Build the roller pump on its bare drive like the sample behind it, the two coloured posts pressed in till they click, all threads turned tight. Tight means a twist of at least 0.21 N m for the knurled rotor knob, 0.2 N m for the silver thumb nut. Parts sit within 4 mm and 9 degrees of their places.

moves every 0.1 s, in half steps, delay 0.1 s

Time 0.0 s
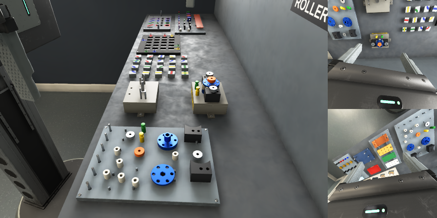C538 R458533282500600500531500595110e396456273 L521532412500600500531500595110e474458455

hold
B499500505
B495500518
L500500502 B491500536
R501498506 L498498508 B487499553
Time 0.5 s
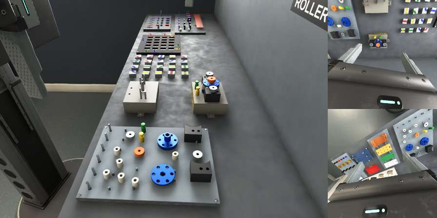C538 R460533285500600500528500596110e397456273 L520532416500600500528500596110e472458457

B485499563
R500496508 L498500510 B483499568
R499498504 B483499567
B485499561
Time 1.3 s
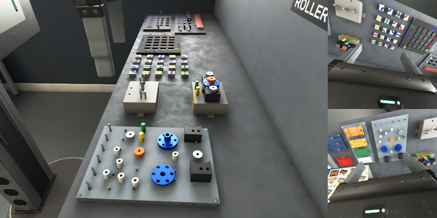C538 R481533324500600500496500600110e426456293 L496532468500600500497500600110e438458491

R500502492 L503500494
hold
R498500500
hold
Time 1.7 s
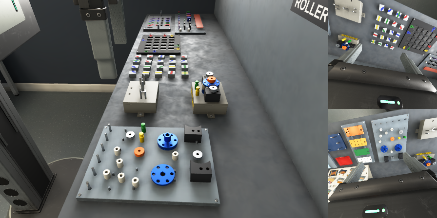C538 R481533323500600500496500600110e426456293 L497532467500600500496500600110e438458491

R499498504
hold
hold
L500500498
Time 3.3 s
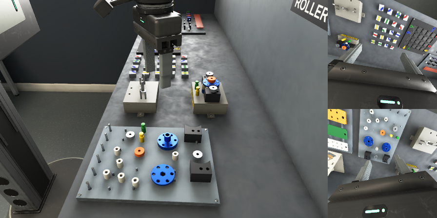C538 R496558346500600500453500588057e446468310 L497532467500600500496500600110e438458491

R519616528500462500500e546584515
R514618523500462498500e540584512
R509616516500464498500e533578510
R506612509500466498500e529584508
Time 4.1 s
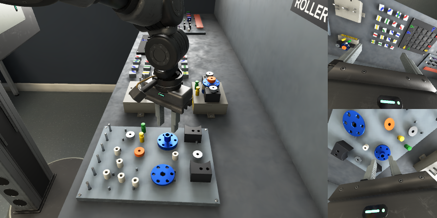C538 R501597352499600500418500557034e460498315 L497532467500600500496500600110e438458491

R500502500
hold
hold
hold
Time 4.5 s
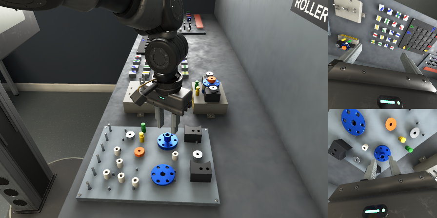C538 R501598352500600500417500555034e461499315 L497532467500600500496500600110e438458491

R500510500
R500520500
R498528500
R498530500
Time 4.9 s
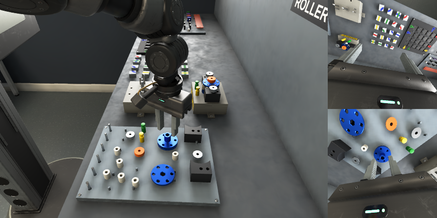C538 R501601352500600500417500555034e461501315 L497532467500600500496500600110e438458491

R498530500
R500526500
R500516500
hold
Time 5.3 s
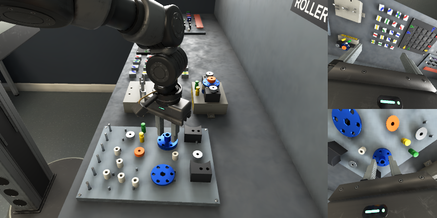C538 R501606352500600500417500555034e462505316 L497532467500600500496500600110e438458491

R500500500
R500500500500500500466
hold
hold
hold
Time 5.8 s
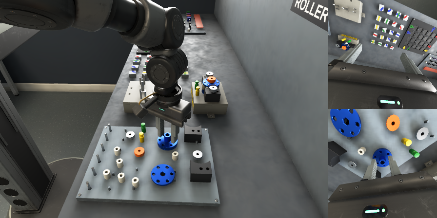C538 R501607352500600500417500556026e462506316 L497532467500600500496500600110e438458491

hold
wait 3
R500482500
R497462504
R492438519
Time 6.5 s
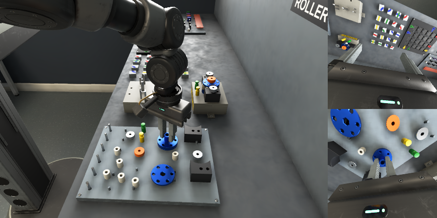C538 R501606352500600500417500555018e462505316 L497532467500600500496500600110e438458491

R484426540e493446513
R477424565e496446530
R468436581500498500500e500454543
R463450595
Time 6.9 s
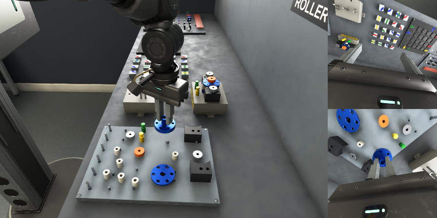C538 R499595357500600500417500556018e461496318 L497532467500600500496500600110e438458491

R462460601
R462470603
R459476604
R459482604e503490580
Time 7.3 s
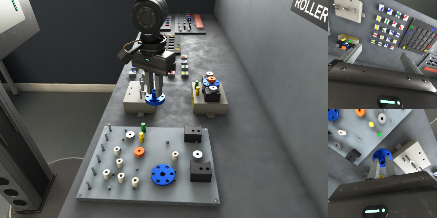C538 R491585378500600500416500555018e461491329 L497532467500600500496500600110e438458491

R459488606e500492584
R462494603e498498583
R466502593e497506577
R475512568
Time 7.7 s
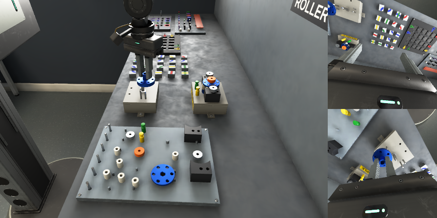C538 R483582398500600500416500555018e462490345 L497532467500600500496500600110e438458491

R481518543
R492514521
hold
hold
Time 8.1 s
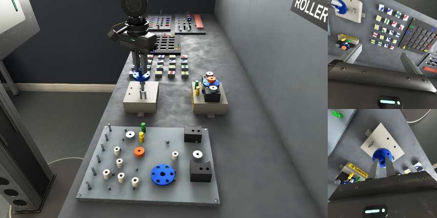C538 R479585408500600500416500555018e461492354 L497532467500600500496500600110e438458491

hold
hold
R498500498500498500500
R499506496
R498520498500498500500
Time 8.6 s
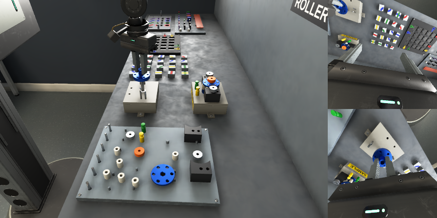C538 R479585408500600500416500555018e461492354 L497532467500600500496500600110e438458491

R500536500
R500544500
R500544498
R498544500
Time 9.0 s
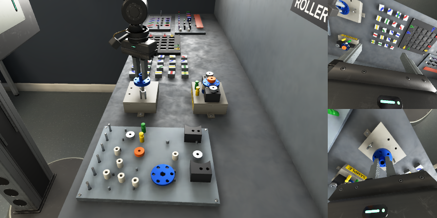C538 R479590408500600500416500554018e462496354 L497532467500600500496500600110e438458491

R498538500
R498524500
hold
R498500500
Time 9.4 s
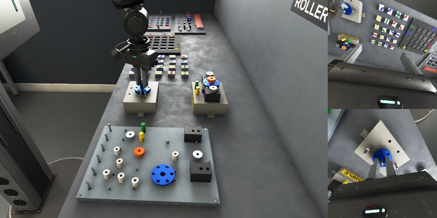C538 R479598408500600500416500554018e463502355 L497532467500600500496500600110e438458491

hold
hold
R498500500500500500511
hold
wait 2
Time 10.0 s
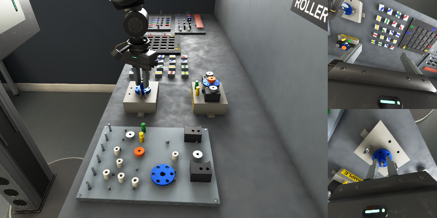C538 R479598408500600500416500554029e463502355 L497532467500600500496500600110e438458491

hold
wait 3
R500482500
R500462500500498500500
R500434498500486500500e489444496
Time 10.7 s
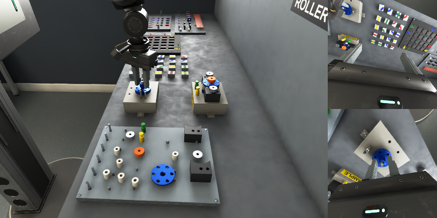C538 R479598408500600500416500554029e463501355 L497532467500600500496500600110e438458491

R495420493500474500500
R481430464500464500500
R462458432500458500488
R453488405500454500500
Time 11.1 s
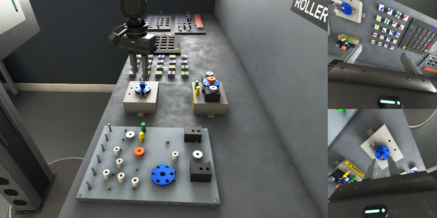C538 R478584406500600500409500541029e461490351 L497532467500600500496500600110e438458491

R452506399500452500500
R450518401500452502500e493492411
R449526405500452502500e492498417
R450536409500450502500
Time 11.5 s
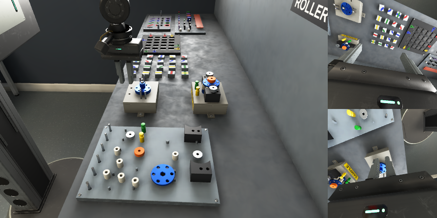C538 R469584387501600500400500510017e460486333 L497532467500600500496500600110e438458491

R454546414498452500500
R460560423498454500500
R469566439500456500500
R481560462500460502500
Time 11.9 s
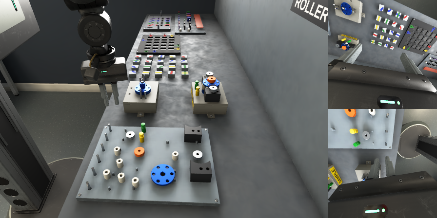C538 R460593370501600500403501477017e459490318 L496532467500600500496500600110e438458491

R490546480500464500500
R497526495500478500500
hold
hold
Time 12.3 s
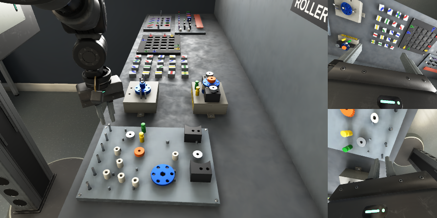C538 R457602365500600500411500455017e460498314 L497532467500600500496500600110e438458491

hold
R500508500
R500518500
R500526500
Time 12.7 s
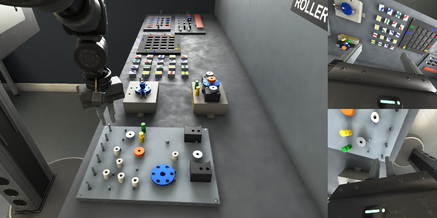C538 R457603365500600500411500455017e460499314 L497532467500600500496500600110e438458491

R500522500e504512511
R500514500e502506509
hold
hold
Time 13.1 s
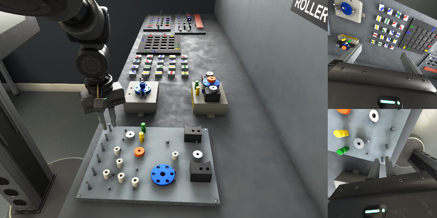C538 R457607365500600500411500455017e461501316 L497532467500600500496500600110e438458491

R500500500500500500483
hold
hold
hold
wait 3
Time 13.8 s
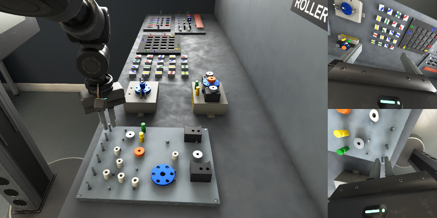C538 R457607365500600500411500455006e461502316 L497532467500600500496500600110e438458491

hold
hold
hold
R500480500500486500500
R502458502500472500500
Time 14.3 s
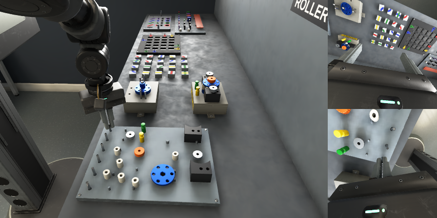C538 R457607365500600500411500454005e461502316 L497532467500600500496500600110e438458491

R509432516500462500500
R519416530500458500500
R533412553500454500500
R544422570500452500500e493436560
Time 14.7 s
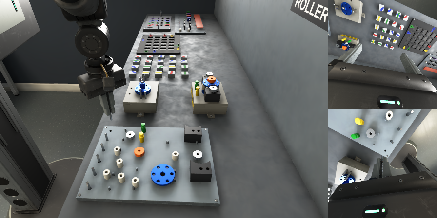C538 R460594368500600500426500433005e459492317 L497532467500600500496500600110e438458491

R553436586500450500500
R560448591500450500500
R563462596500452500500
R563474596500452498500
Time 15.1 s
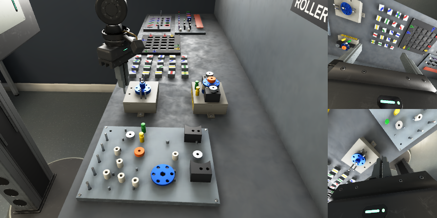C538 R470581385499600500452500412005e459482330 L497532467500600500496500600110e438458491

R564484600500452498500
R561498595500456498500
R547532574500460498500e501526590
R530564545500464498500e507542560
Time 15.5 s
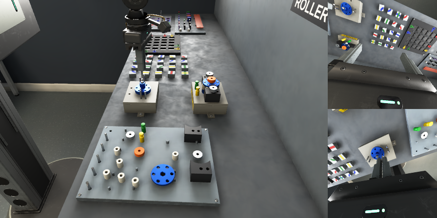C538 R482579404500600500482499402005e458482350 L497532467500600500496500600110e438458491

R513574517502476500500e510546531
R506560501
R501534496
L498498500
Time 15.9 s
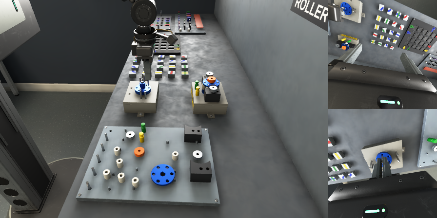C538 R485592408499600500495500400005e460490359 L497532467500600500496500600110e438458491

R498500502
hold
hold
hold
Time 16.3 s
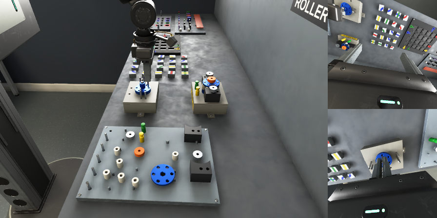C538 R485592408500600500495500400005e460491359 L496532467500600500496500600110e438458491

R500502498
R500504498
R500508500
R500512500
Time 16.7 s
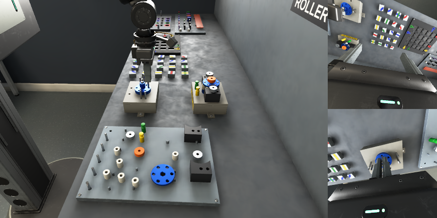C538 R485593408500600500495500400005e460491359 L497532467500600500496500600110e438458491

R500514500
R500514500
R500510500
hold
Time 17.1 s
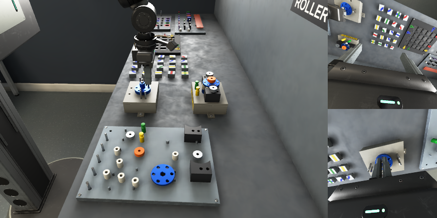C538 R485595408500600500495500400005e461493359 L497532467500600500496500600110e438458491

hold
R500500500500500500510
R500500500500500500507
hold
hold
